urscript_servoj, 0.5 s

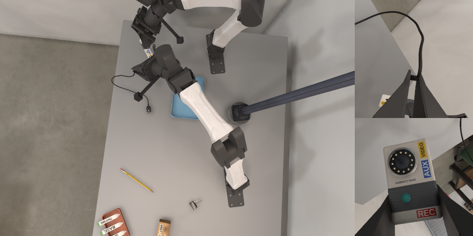R joints -17 -16 122 39 71 13, 364 -326 982, 61 16 -78, 27 88 39, 60. L joints 63 36 67 26 109 -90, 420 -189 1036, 63 -51 -59, 28 -56 78, 10. Camera 306 118 1845, -3 -13 -99, -99 11 2
servoj([-0.3034, -0.2715, 2.1302, 0.6777, 1.2330, 0.2204]) # right
rq_move(52) # right
servoj([1.0964, 0.6265, 1.1653, 0.4568, 1.9029, -1.5790]) # left
rq_move(221) # left

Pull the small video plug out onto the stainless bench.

servoj([-0.3034, -0.2715, 2.1303, 0.6777, 1.2339, 0.2204]) # right
rq_move(87) # right
rq_move(255) # left
